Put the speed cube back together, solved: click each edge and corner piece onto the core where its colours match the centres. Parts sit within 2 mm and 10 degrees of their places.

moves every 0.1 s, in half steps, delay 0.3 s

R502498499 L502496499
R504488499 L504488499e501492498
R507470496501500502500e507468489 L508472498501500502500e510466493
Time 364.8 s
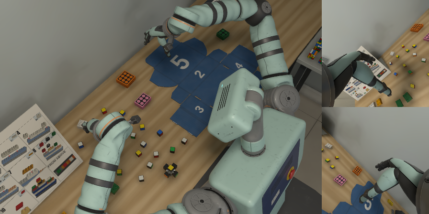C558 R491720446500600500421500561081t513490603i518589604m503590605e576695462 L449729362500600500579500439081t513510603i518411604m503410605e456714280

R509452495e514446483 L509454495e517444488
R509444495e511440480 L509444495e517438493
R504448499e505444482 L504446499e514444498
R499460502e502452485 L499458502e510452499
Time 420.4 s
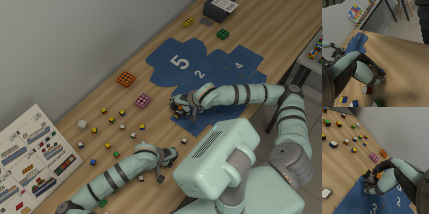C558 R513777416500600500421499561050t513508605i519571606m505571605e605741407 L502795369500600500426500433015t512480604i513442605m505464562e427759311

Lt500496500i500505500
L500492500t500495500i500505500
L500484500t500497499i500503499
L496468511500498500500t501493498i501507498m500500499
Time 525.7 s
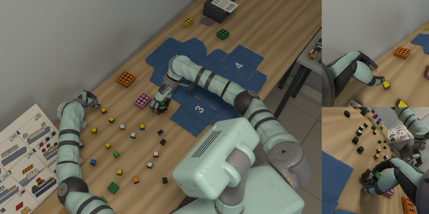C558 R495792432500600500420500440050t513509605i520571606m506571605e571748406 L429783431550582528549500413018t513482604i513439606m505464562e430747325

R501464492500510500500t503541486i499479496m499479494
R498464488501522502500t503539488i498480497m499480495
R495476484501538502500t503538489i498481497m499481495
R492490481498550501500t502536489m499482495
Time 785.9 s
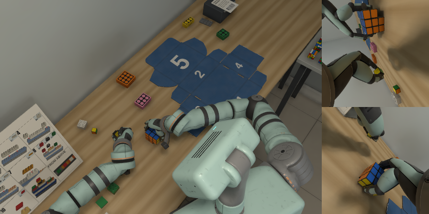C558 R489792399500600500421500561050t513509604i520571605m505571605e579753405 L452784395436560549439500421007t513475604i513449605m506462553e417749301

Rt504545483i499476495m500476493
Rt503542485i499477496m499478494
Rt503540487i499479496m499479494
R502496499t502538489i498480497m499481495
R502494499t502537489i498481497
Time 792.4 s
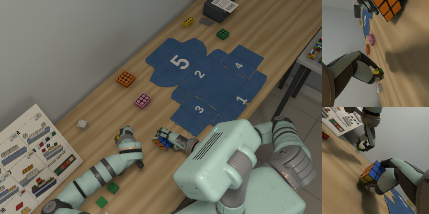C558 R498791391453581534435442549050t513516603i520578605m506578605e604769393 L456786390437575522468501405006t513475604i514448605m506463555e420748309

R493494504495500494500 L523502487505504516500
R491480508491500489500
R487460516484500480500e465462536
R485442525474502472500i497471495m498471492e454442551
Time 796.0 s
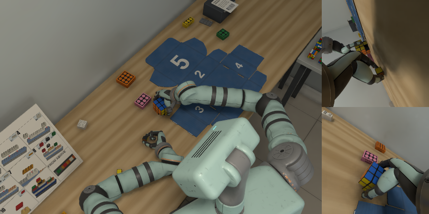C558 R495792431481597485441501581072t513498604i520583606m506583606e590751406 L480796396420550533461500408011t513477605i513445606m506462554e442764324

R503500503472498538500t500502500m500498500 L478480469455522498500i499499500m500500505
R501498502480500529500t500508500i500494500m500493500 L472484466451524496500
R501496502488500517500t500513500i500489500m500488500 L470482463449526498500t499500500
R502498499495500507500t500512500i500489500m500488500 L466482455452528495500
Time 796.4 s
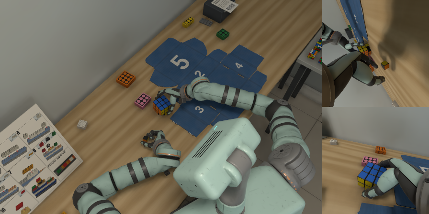C558 R496792432452580463440500580066t513500604i520578606m505579605e599756402 L480789392424557531451481415018t513482605i513440606m506463559e438760324

Rt500501500i500498500m500496500 L461484449454530488500
R499496496t501520498i499494500m500493498 L457486447458532480500
R499490496500500500500t503540490i498484498m499484495 L454488447464532472500
R499474496t505552480i498476495m499476492 L456490449471530464500
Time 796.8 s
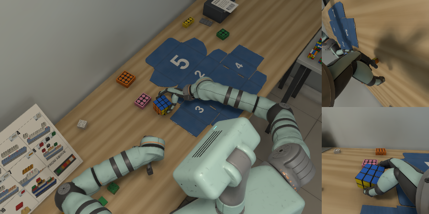C558 R496792432444571457440500580053t513506604i520571606m505571606e601759400 L473786383432569523435456439018t513482605i512440606m506463562e428749321

R494456492500496500500i498475495 L459492453476528458500
R475442479500484500500t506550478i498472494m500473491 L463494461479528455500
R457440463500470500500 L465496467481526454500
R438458450500458500500 L468498470483522454500
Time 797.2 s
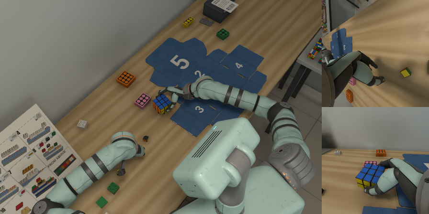C558 R496789432444571457439500579050t512509605i520571605m505572605e602758400 L464785371455587518413461469018t512482605i512439606m506463562e416741307

R426482441500452500500 L473498473486520460500
R428512443500454500500t505547481i498474495m499474492 L481498480491514474500
R438532450501460502500t505544484i498476495m499476493 L489498486494506487500
R460526463501474502500t504542486i498477496m499477494 L495498491
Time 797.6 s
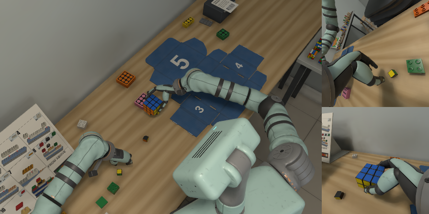C558 R485779423457571444421500561050t512509605i520571605m506572605e593754404 L458785364490599510401491490018t512482605i512439606m506463562e412740293

R481512480500488500500t504540487i498479496m499478494 L499496493
R494504489t504538488i499480497m499479495
R498500494t504537489m499480495
L502498499
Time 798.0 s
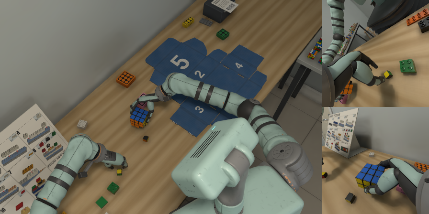C558 R473785413472571435408500539050t512509605i520571605m506572605e575757403 L456785361500600507400500495018t512482605i512439606m506463562e411741291

Rt504539488m500479495
Rt504541487i498478496m500478494
Rt504542486
Ri498477496m499477494
hold
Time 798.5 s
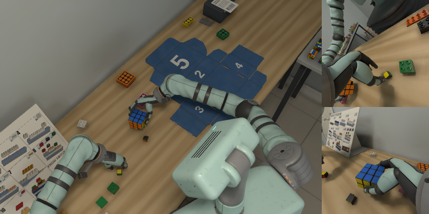C558 R472786412473571435408500539050t513509604i520571605m505572605e573757402 L456785361500600507400500495018t512482605i512439606m506463562e411741290

R504496499
R504494499 L504496499
hold
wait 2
R506506492498498501500 L502512499
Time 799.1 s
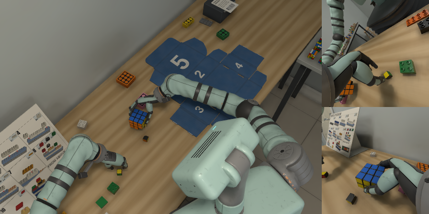C558 R473785412473571435408500539050t513509604i520571605m505571605e573757402 L456785361499600507400500495018t512482605i512439606m506463562e411741290

R512516483498496501500 L502526499
R514522473 L502536499
R516522469 L503540500t500497500i500504500
R514516470 L503530500t500495500i500507500
R513508474 L502518499500500500500t500495500
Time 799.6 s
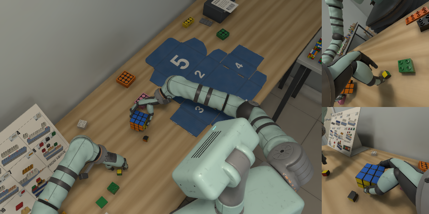C558 R474787411473570434407500537050t513509604i520571605m505571605e574758401 L456788361499600507400500495018t512482605i512439606m506463562e412743290

R509502480501498502500 L502508499t500495500i500507500
R507498487507498505500 Lt500496500i501507500
R507488487518500509500 Lt500496500i501507500
R509484482531500513500 Lt501498499i501504498
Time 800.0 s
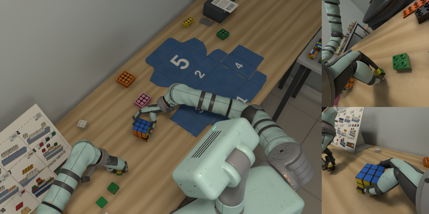C558 R476792404473570434407500537050t513509604i520571605m505571605e579762400 L456796361500600507400500495012t512478605i513445606m506463562e413747290

R511482478542500517500 L504486502503496503500t501494498i501507497m500500499
R512482477548502521500 L506472508504492505500t501489497i502510496m500500497
R513484474549502519500 L504462515502482512500t501488497
R511486473549502519500 L498460520500474518500i502510497m500500497
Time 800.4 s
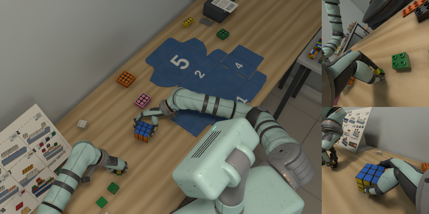C558 R478791402469577444407489536050t513509604i520571605m505571605e584764399 L456796361500600507400500495008t512477605i513449606m506463562e413747290

R512490470550504521500 L489470522493466526500m500500497
R512492470549506519500 L482482522487460531500i501511496
R510498474544506513500 L476486522487458531500m500500497
R506504479535506508500 L472488523493456529500
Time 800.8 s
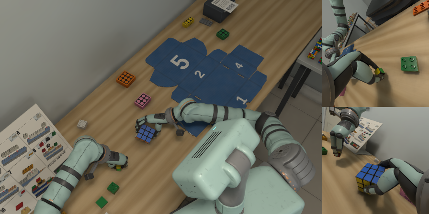C558 R480788397456586476412463528050t514509604i520571605m505571605e592768395 L456789364490599507402492482007t513476604i514449605m506463559e412742292

R506512488520504502500t502541486i498478496m499478494 L469488525503454529500
R506520495509502498500 L466488525511454527500i502510497m500500498
R504524499500502497500t502542486i498476496m499477494 L468490524523458525500
R503526500t505546481i498472495m500473492 L469494522531464526500e498512488
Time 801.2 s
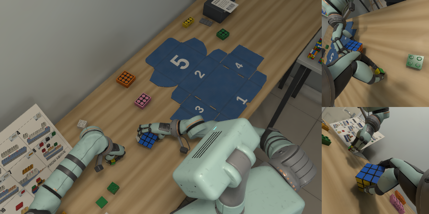C558 R481787393446584506418445517050t514509604i520571605m505571605e596779384 L450786369468594492417468454007t513476604i513450605m506463556e412735299

R504528502t506547480i498470495m500470492 L472494520538470528500m500499498e500522484
R503528503499502496500 L475496517540474530500
Rt506545479 L479498515539478532500
R500524503 L482500512541480534500
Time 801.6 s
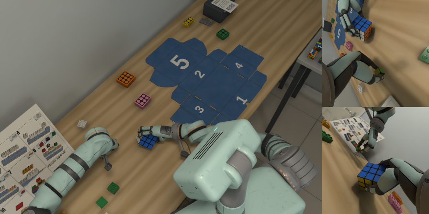C558 R482788392445583510419444516050t512513604i520575605m505575605e596781381 L442785374452587493444463426007t513476604i514449606m506463554e411733299

R497518503 L484500513542480536500
R495508504498500494500 L486498511539480535500
R494498508492498494500 L489500509531484529500
R490488510484498493500 L491500505522490521500
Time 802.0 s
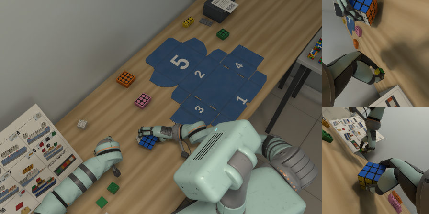C558 R482788392445583510419444517050t513515604i520577605m506577605e597782381 L436784378432573508466479408007t513476604i514449606m506462552e412740297

R490474516471496487500 L496498501512496511500
R491460520459494484500 L500496497504498505500
R484456521453490484500t504546480i498473495m499473492
R474454519454488481500t504544482i498474496m499474493e451428560
